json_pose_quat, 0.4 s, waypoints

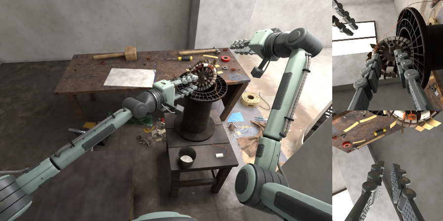R 728 -317 791, 87 17 -46, 14 81 57, 15. L 659 -148 698, 58 -80 -14, -20 3 -98, 27. Camera 148 -8 1091, 70 -7 -71, -9 -100 0
{"right": {"position": [0.728, -0.317, 0.791], "rotation": [0.468, 0.213, 0.828, 0.223], "gripper": 0.015}, "left": {"position": [0.659, -0.148, 0.698], "rotation": [0.154, -0.287, 0.699, -0.636], "gripper": 0.027}}

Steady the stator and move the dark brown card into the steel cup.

{"right": {"position": [0.705, -0.282, 0.791], "rotation": [0.443, 0.077, 0.879, 0.159]}, "left": {"position": [0.659, -0.149, 0.698]}}
